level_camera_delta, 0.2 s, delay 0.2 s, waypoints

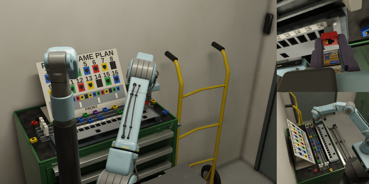R 33 796 1442, 1 100 0, 91 0 42, 25. Base. Camera 886, 1 46 89, 100 -1 0

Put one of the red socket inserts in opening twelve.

R480500489500537500475
